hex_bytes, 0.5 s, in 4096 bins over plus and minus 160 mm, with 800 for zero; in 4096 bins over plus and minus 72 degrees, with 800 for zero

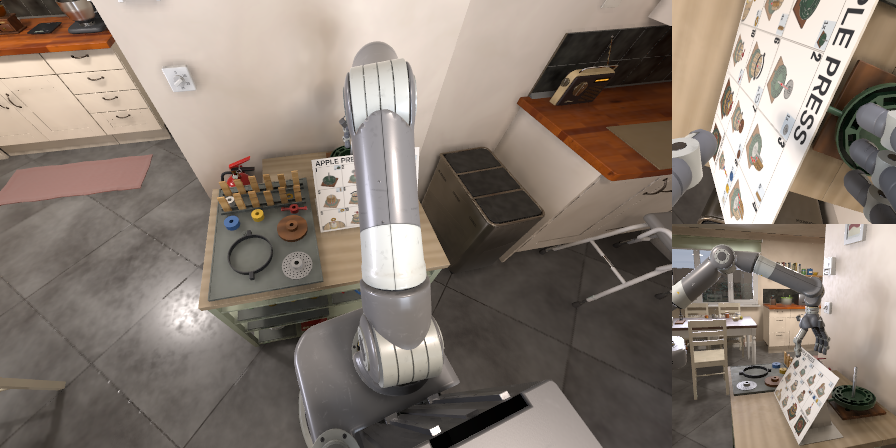R 99 604 757, 0 100 -1, -47 0 88, 106, tips 0 -66 176, 30 64 178, 0 64 178, -30 64 178. Base. Camera 907, 0 81 58, 100 0 0

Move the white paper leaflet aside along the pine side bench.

6439497D58018009DA6C580081280A800794800800794800800793800800800800
